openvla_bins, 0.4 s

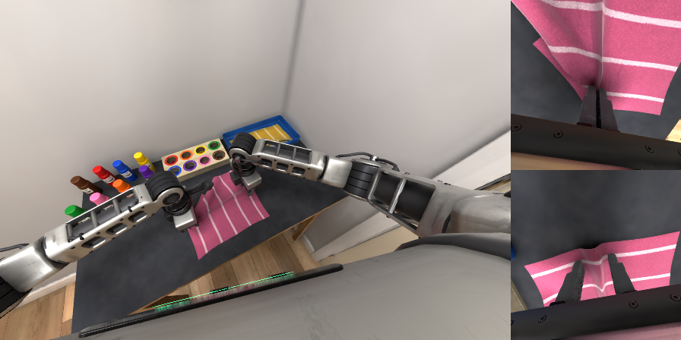R -31 63 599, 0 57 82, 55 69 -48, 36. L -195 159 541, 0 57 82, 44 74 -52, 2. Base. Head -12 55. Camera 1313, 0 -57 -82

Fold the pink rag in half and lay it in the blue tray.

128 131 131 128 128 128 83 128 128 128 128 128 128 12 128 128 128 128 128
